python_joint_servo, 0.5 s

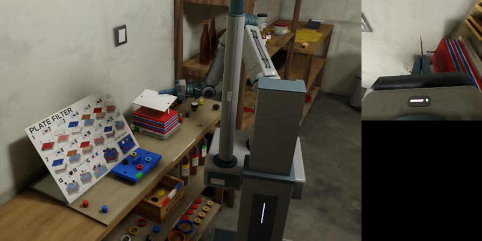R joints -28 44 19 122 -65 -66 87, 313 505 182, -21 97 -10, 21 -6 -98, 3. Torso joints 527. Base. Camera -1087 78 833, 85 20 -48, 23 -97 0
arm.servo_j([-0.485, 0.774, 0.330, 2.128, -1.128, -1.144, 1.512])
arm.gripper.move(0.003)
torso.move(0.527)
base.move(0.000, 0.000, 0.000)

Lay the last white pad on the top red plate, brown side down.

arm.servo_j([-0.481, 0.802, 0.334, 2.120, -1.136, -1.158, 1.520])
arm.gripper.move(0.000)
